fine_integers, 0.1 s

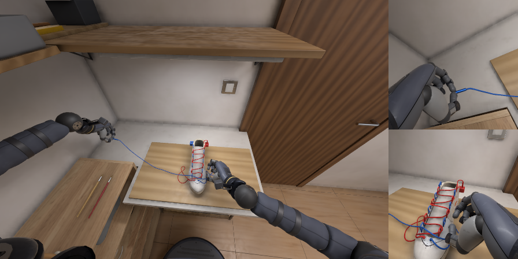R 438 -32 976, 21 59 -78, 97 -5 22, 5, tips 17 32 107, 18 61 108, 6 43 74, -10 40 66, -21 39 60. L 543 469 1048, -6 -11 -99, -98 -16 7, 0, tips 18 -37 107, 19 -52 108, 6 -45 63, -10 -43 57, -22 -42 51. Base. Camera 131 7 1560, 71 6 -70, 8 -100 0
43782,-3206,97582,-19118,-19509,-8638,500,1723,3235,10657,1804,6132,10768,631,4338,7425,-989,4045,6638,-2100,3892,5979,54346,46913,104806,23044,-19564,413,0,1764,-3726,10651,1948,-5243,10828,645,-4533,6321,-1037,-4254,5659,-2183,-4173,5147,0,0,0

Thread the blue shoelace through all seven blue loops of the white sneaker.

43821,-3378,97413,-18907,-19025,-8624,479,1710,3228,10657,1850,6105,10788,627,4340,7480,-992,4045,6636,-2153,3902,5911,52967,41874,103560,23036,-19551,407,0,1836,-4233,10405,2040,-4656,10429,645,-4452,6367,-1056,-4275,5633,-2130,-4134,5190,3,0,-4
